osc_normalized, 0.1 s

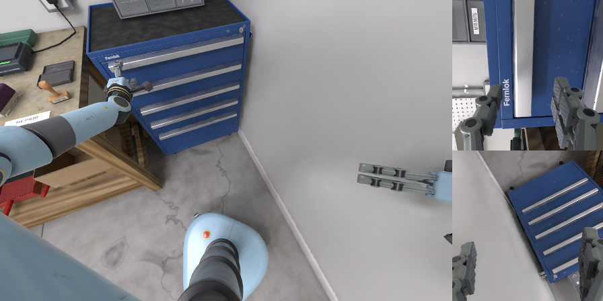R 391 -260 114, 33 58 -75, -51 78 37, 104. L 488 598 96, 79 60 -11, -9 -6 -99, 58. Camera 130 25 468, 44 18 -88, 38 -92 0

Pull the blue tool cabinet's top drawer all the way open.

[0.000, 0.000, 0.000, 0.000, 0.000, 0.000, -1.00, 0.039, 0.029, 0.005, 0.000, 0.000, 0.000, -0.11]
